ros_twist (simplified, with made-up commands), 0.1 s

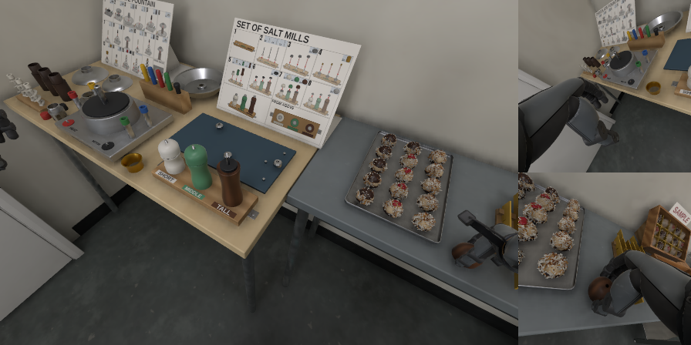R 345 -456 882, 8 5 -99, 54 -84 0, 47, tips 17 14 124, 26 78 125, 6 77 125, -13 40 67. L 439 444 1106, 0 1 -100, -88 -47 -1, 60, tips 16 -8 124, 27 -85 125, 6 -85 125, -13 -40 66. Base. Head 0 49. Camera 128 0 1392, 66 0 -75, 0 -100 0

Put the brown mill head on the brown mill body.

right_twist: {linear: {x: 0.000, y: 0.000, z: 0.000}, angular: {x: 0.00, y: 0.00, z: 0.00}}
right_gripper: {position: 0.031}
right_thumb: {thumb_x: 0.009, thumb_y: 0.065, thumb_z: -0.010}
right_index: {index_x: -0.001, index_y: -0.027, index_z: -0.010}
right_middle: {middle_x: 0.000, middle_y: -0.032, middle_z: -0.011}
right_ring: {ring_x: 0.002, ring_y: 0.000, ring_z: -0.014}
left_twist: {linear: {x: 0.000, y: 0.000, z: 0.000}, angular: {x: 0.00, y: 0.00, z: 0.00}}
left_gripper: {position: 0.060}
left_thumb: {thumb_x: 0.000, thumb_y: 0.000, thumb_z: 0.000}
left_index: {index_x: 0.000, index_y: 0.000, index_z: 0.000}
left_middle: {middle_x: 0.000, middle_y: 0.000, middle_z: 0.000}
left_ring: {ring_x: 0.000, ring_y: 0.000, ring_z: 0.000}
cmd_vel: {linear: {x: 0.000, y: 0.000}, angular: {z: 0.00}}
head: {pan: 0.00, tilt: 0.00}
